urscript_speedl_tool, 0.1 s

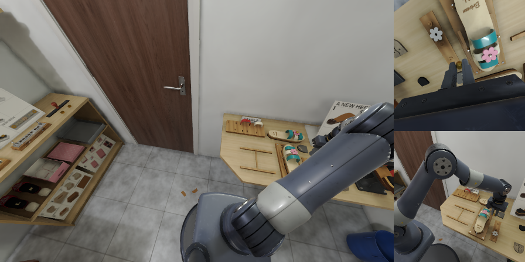R 629 632 333, 0 100 0, -94 0 34, 14. Base. Camera 760, 0 79 61, 100 0 0

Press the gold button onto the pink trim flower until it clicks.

speedl(in_tool([-0.084, 0.201, -0.042, 0.05, 0.01, -0.43]), a=5)
rq_move(255)
set_base([0.000, 0.000, 0.00])
